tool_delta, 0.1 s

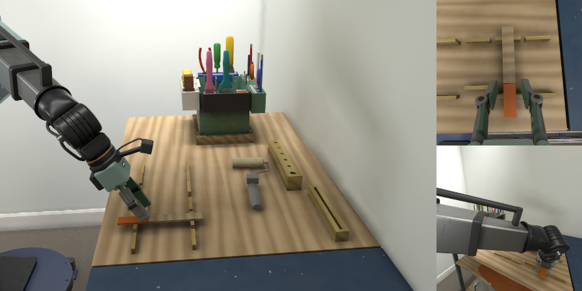R -166 509 807, 50 87 5, 11 0 -99, 41. Base. Camera 560, 0 41 91, 100 0 0

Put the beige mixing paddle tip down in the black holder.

R502499523
